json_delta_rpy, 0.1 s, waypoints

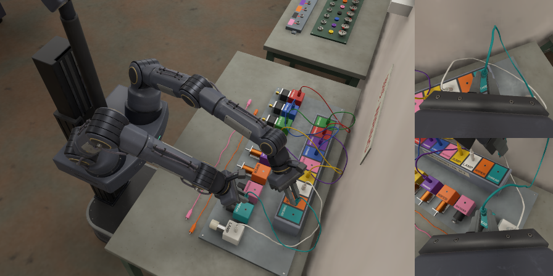R 621 -99 156, 51 35 -79, 58 -82 2, 13. L 781 -48 184, 56 -26 -79, -45 -89 -2, 13. Base. Camera 762 -675 1262, -26 54 -80, 90 43 0

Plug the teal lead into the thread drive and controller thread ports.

{"right": {"position": {"x": 5.9, "y": 0.2, "z": -35.9}, "rotation": {"roll": 1.6, "pitch": -0.8, "yaw": -0.5}, "grip": 0.00}, "left": {"position": {"x": 6.9, "y": -0.5, "z": -36.5}, "rotation": {"roll": -1.6, "pitch": -1.2, "yaw": 1.0}, "grip": 0.00}, "base": {"forward": 0.0, "left": -0.9, "turn_left": 0.0}}
